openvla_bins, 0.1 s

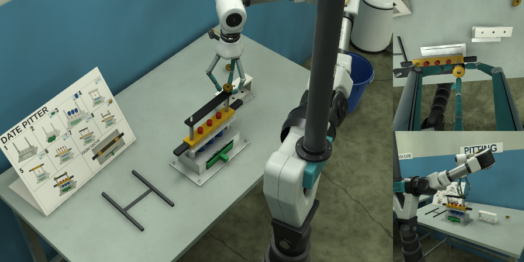R 102 -143 1831, 1 68 73, 98 -17 15, 39, tips 0 -26 199, 23 13 200, -22 13 199. Base. Camera 1503, 0 -68 -74

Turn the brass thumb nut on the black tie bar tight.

128 128 128 128 128 128 63 128 128 128 128 128 128 128 128 128 128 128 128
